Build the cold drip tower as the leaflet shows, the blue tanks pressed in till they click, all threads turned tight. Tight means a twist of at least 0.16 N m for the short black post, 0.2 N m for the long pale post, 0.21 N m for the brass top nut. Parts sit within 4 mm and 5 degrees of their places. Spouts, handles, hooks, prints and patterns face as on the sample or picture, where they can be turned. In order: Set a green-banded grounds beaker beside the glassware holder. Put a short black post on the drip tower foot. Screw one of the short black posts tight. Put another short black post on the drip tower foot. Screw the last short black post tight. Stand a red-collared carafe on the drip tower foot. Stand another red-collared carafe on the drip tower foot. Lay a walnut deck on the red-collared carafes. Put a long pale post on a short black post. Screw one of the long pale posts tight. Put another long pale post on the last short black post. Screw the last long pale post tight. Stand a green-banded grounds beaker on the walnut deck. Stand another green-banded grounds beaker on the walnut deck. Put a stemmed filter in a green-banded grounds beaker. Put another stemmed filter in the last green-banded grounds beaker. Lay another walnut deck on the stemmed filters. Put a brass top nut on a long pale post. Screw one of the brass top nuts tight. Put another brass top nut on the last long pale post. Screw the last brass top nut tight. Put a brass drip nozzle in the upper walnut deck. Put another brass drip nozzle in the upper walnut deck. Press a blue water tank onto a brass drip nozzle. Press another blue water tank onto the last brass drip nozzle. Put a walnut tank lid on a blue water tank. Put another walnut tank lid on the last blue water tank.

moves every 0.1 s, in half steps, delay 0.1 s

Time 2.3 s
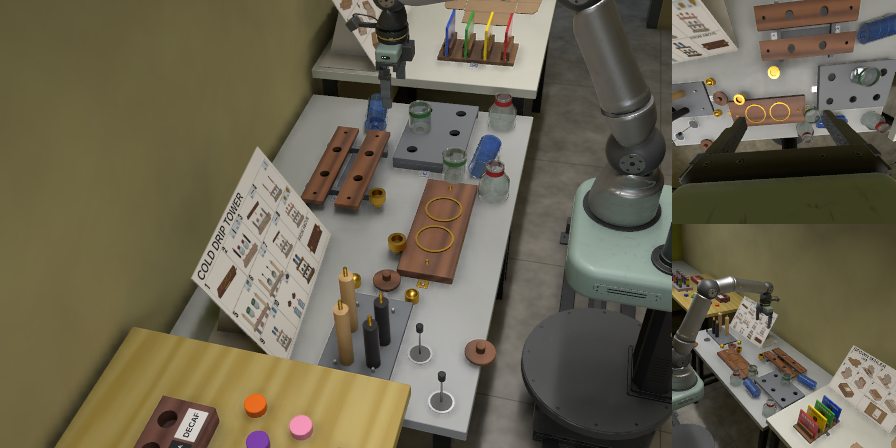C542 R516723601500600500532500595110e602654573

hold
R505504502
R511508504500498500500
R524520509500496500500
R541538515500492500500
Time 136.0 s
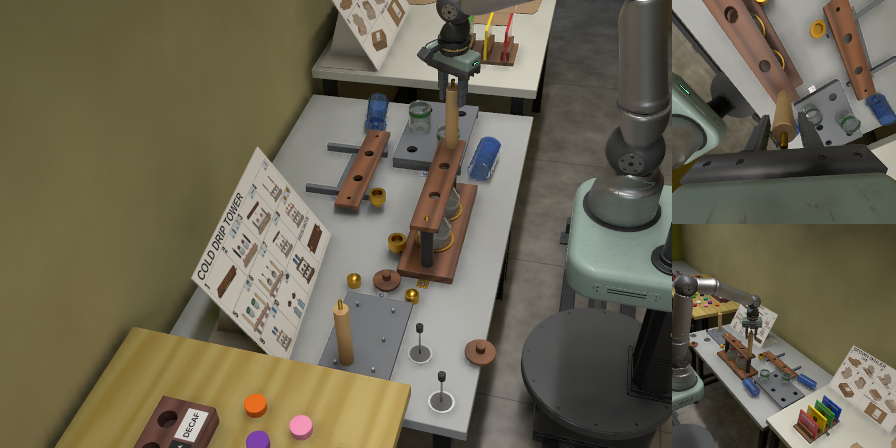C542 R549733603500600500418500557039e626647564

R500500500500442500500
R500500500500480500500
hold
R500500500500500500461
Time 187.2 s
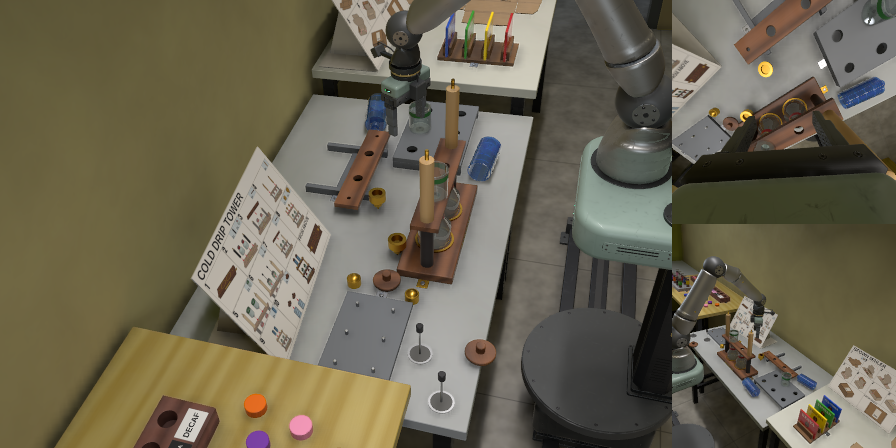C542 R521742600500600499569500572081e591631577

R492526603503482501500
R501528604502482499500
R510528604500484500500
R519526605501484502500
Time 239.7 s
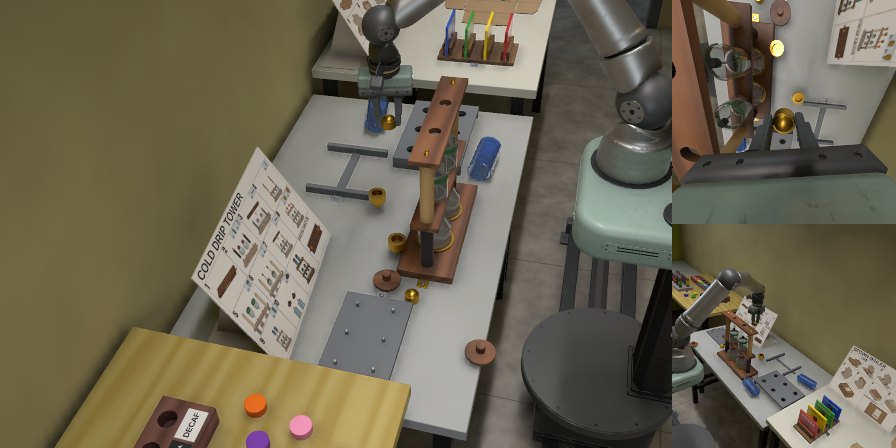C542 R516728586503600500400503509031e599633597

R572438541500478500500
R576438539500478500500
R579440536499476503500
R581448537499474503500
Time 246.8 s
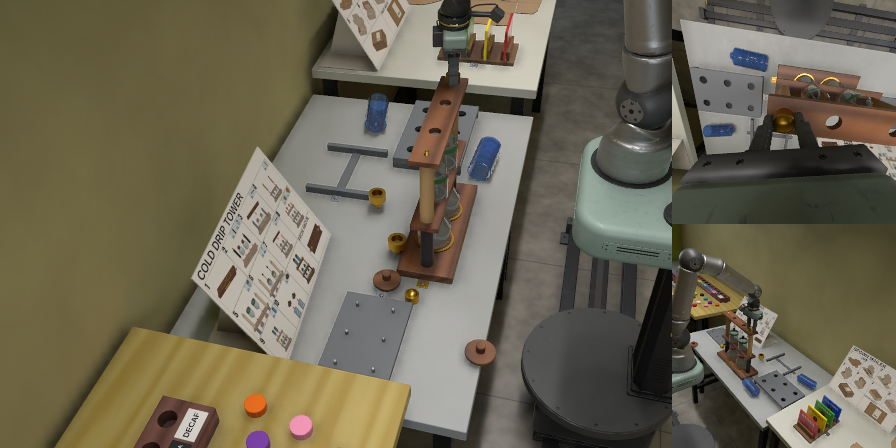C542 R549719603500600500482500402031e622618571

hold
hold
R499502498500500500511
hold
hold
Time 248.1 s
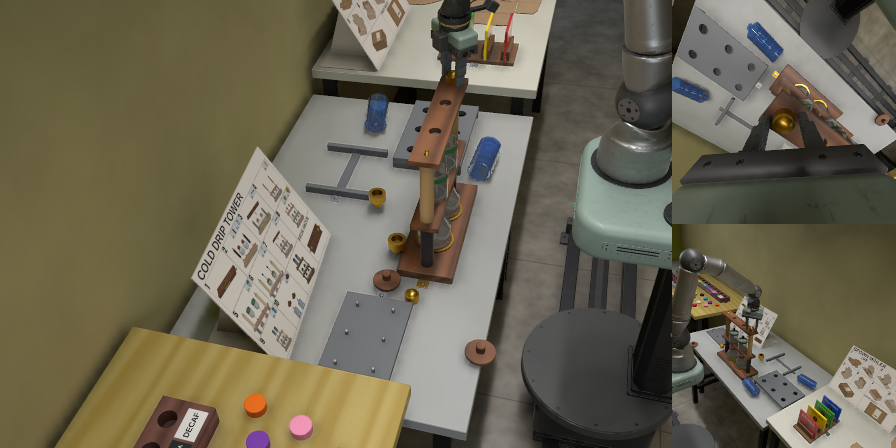C542 R549719603500600500560500420042e623618572

R500500500500394500500
R500500500500396500500
R500500500500396500500
R500500500500394500500
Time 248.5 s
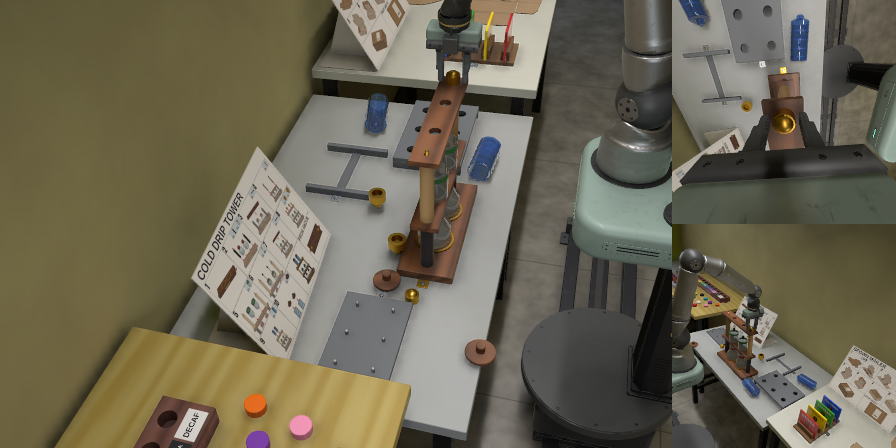C542 R549719603500600500599500488042e623618573

R500500500500394500500
R500500500500396500500e505502511
R500500500500396500500
R500500500500396500500
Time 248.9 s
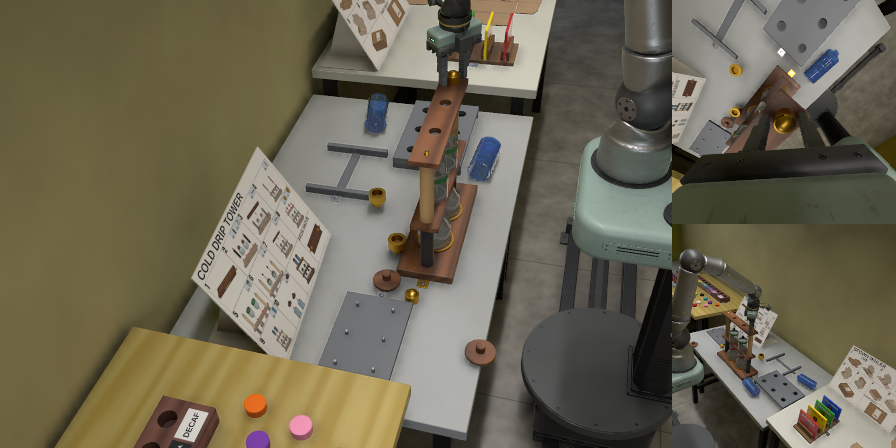C542 R549719603500600500577500563042e624618574

R499500498500394500500
R500500500502394499500
R501500502502396499500
R500500500500396500500
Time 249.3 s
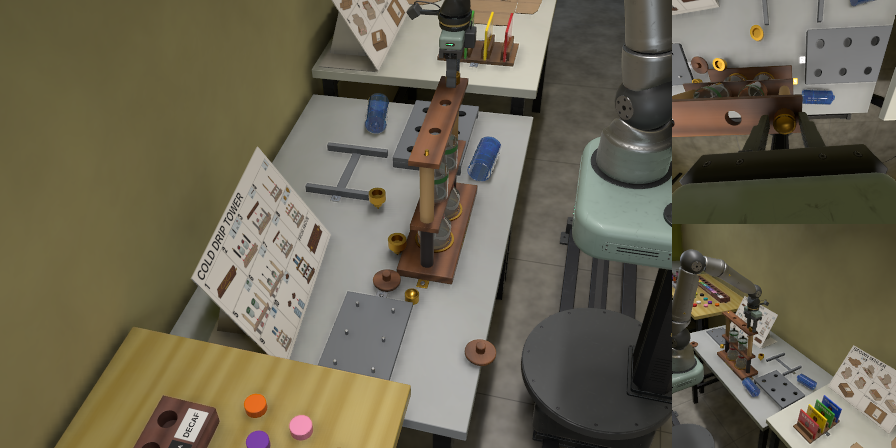C542 R549719603500600500508500600042e624618575

R500500500500396500500e506502513
R500498500500396500500
R500500500500394500500
R500500500500394500500
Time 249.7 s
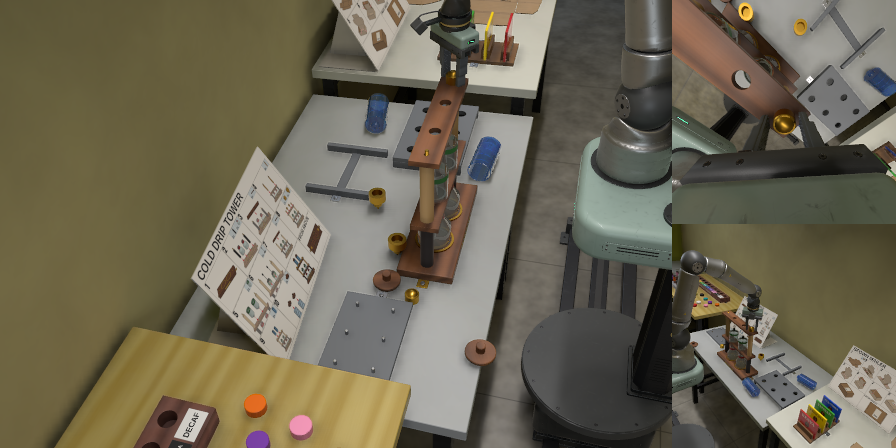C542 R549719603500600500434500575042e625619578

R500500500500396500500
R500500500500396500500e508502518
R500500500500394500500
R502500499500394500500
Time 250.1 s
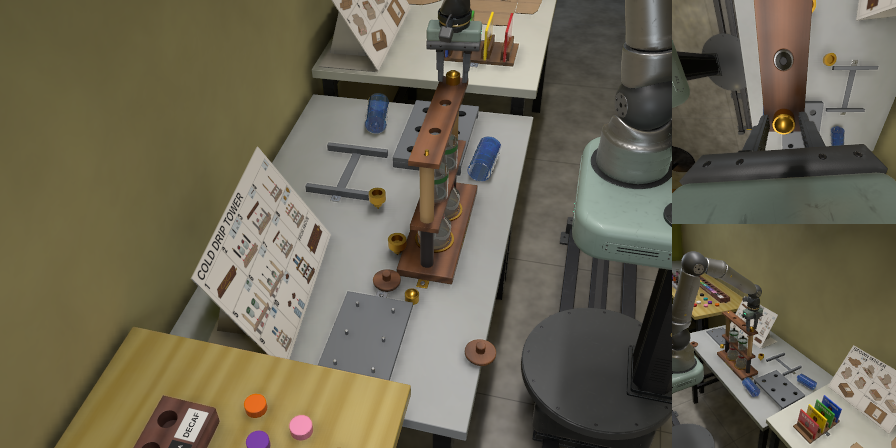C542 R549719603500600500400500504042e627619581

R500500500500396500500
R500500500500396500500e512508532
R500500500500396500500
R500500500500404500500e518516551
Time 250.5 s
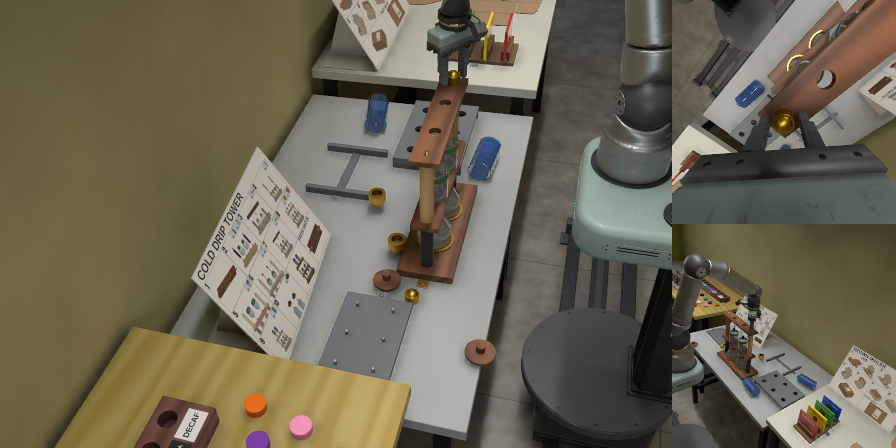C542 R549719603500600500428500430042e629621588

R500500500500440500500
R501500502500480500500
hold
R500500500500500500460
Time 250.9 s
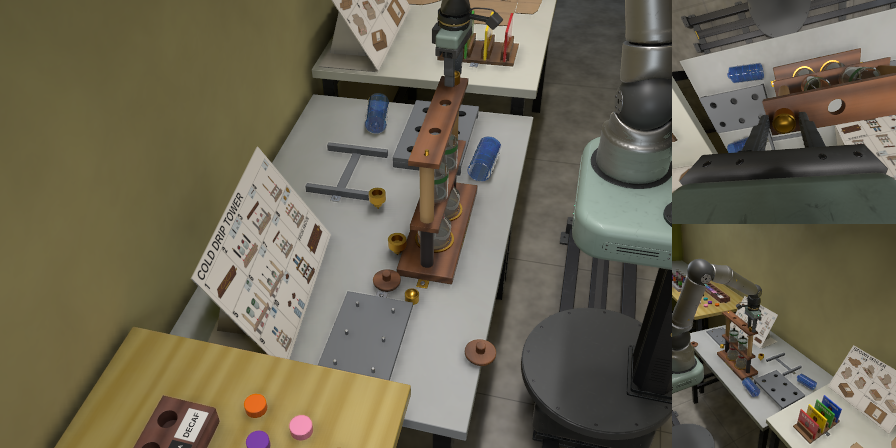C542 R549719603500600500458500409042e631623593

R500500500500500500460
R499500498500500500469
hold
R499500498500508500500
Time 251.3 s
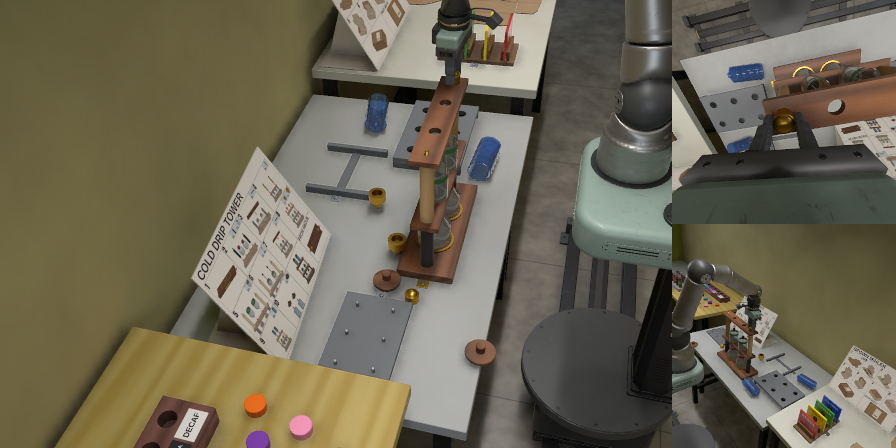C542 R549719603500600500458500409031e631623593

R499500498500546500500
R499500498500586500500
R499500498500602500500
R500500500500606500500
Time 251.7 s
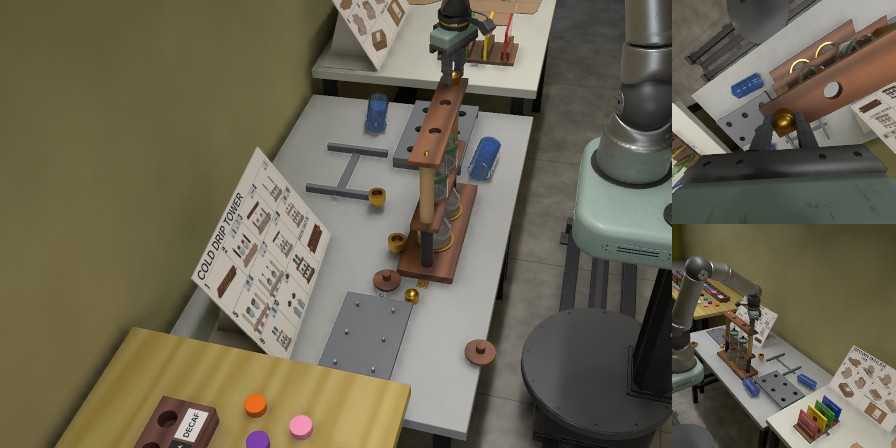C542 R549719603500600500417500444031e628620586

R500500500500606500500
R500500500500606500500
R499500498500606500500
R499500498500606500500
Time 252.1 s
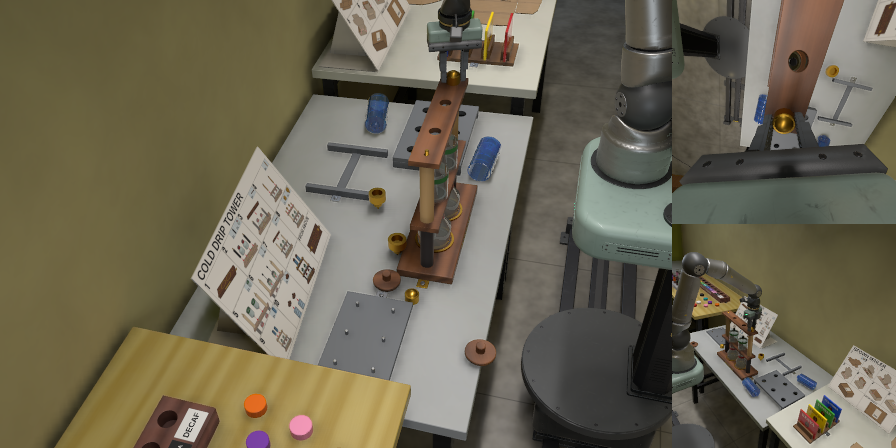C542 R549719603500600500402500521031e626619579

R500500500500604500500
R500500500500604500500e497498493
R500500500500606500500
R500500500500606500500
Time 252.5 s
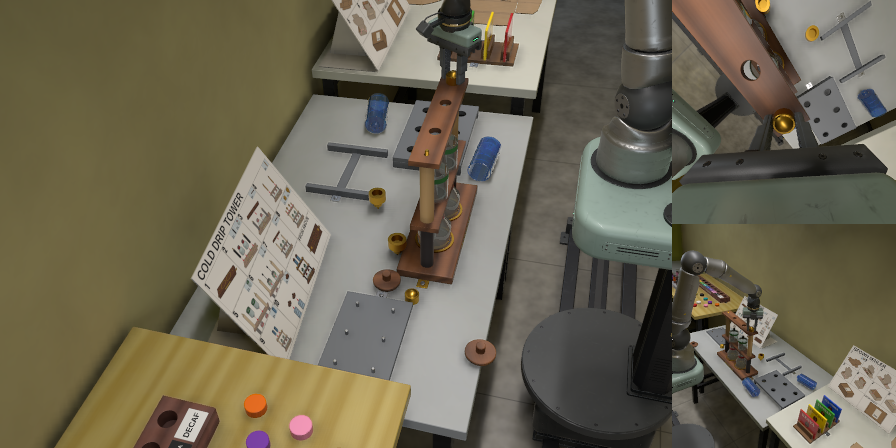C542 R549719603500600500448500585031e625619577

R499500498500606500500
R499500498500606500500
R500500500500606500500
R500500500500604500500
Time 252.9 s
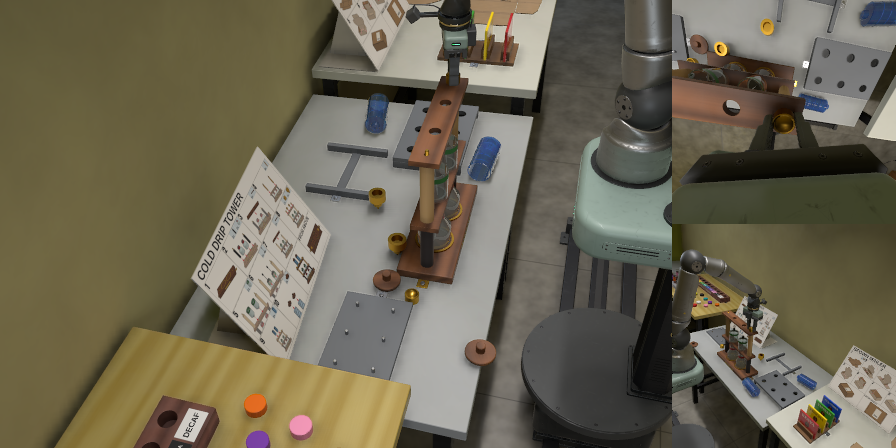C542 R549719603500600500526500597031e624618575

R499500498500604500500
R499500498500606500500
R499500498500606500500
R499500498500606500500
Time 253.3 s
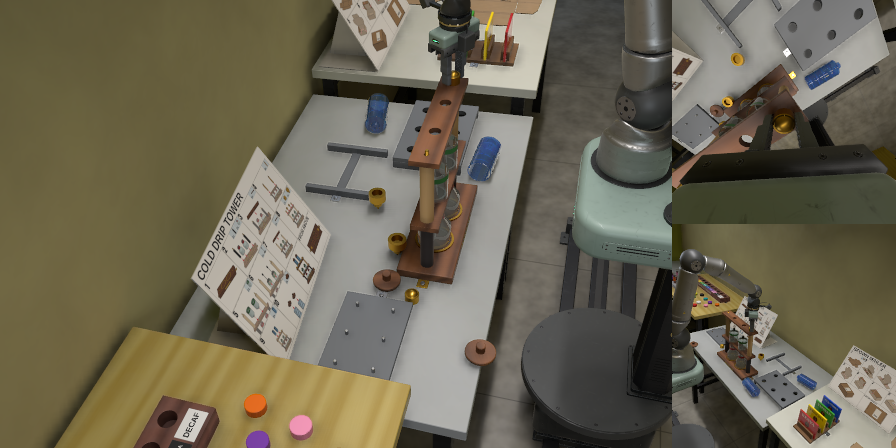C542 R549719603500600500588500548031e623618573

R499500498500606500500
R499500498500606500500e501500502
R499500498500606500500
R499500498500604500500
